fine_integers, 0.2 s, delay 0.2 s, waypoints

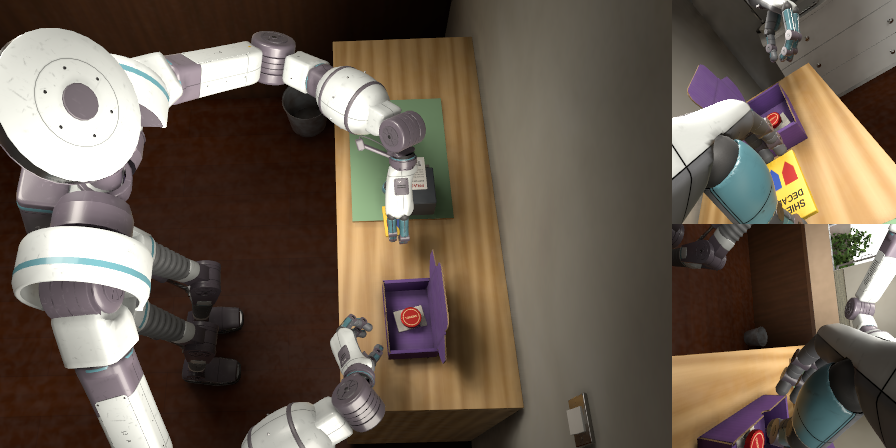R 578 -232 941, 52 39 -76, -60 80 0, 31, tips 22 33 153, 30 84 155, 6 84 154. L 652 86 932, -1 0 -100, -7 100 0, 81, tips 22 -8 154, 30 -110 155, 6 -110 154. Base. Camera 537 -596 2393, -2 42 -91, 100 -2 -3
57755,-23188,94121,-7785,23295,2863,3068,2155,3266,15310,2976,8376,15465,608,8374,15436,65191,8595,93159,1047,-31293,-44,8132,2168,-831,15387,2957,-10990,15456,620,-11015,15389,0,0,0

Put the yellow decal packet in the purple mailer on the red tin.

57721,-23232,94208,-7782,23281,2867,3033,2174,3213,15321,2974,8382,15462,541,8410,15500,65952,2799,93059,2279,-31296,122,6689,2167,-1205,15392,2958,-10867,15484,620,-10875,15372,-3,0,1
